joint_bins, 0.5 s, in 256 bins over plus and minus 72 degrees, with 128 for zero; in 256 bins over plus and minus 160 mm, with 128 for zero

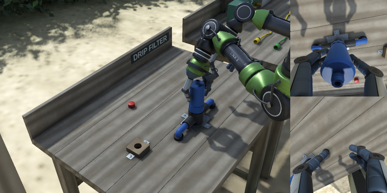R joints -22 4 99 29 -76 132, 484 -4 129, 0 0 -100, -34 -94 0, 54, tips 0 -36 146, 12 34 147, -12 35 147. L joints -15 -3 107 -42 -108 -91, 434 198 131, 0 0 -100, 6 100 0, 49, tips 0 34 146, 12 -33 147, -12 -32 147. Torso joints 760. Camera -215 913 847, 64 -48 -60, -63 -78 -6

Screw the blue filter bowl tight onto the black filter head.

128 128 128 128 128 128 109 128 128 128 128 128 128 128 128 128 128 119 137 134 158 92 61 128 109 122 128 143 124 128 141 124 128
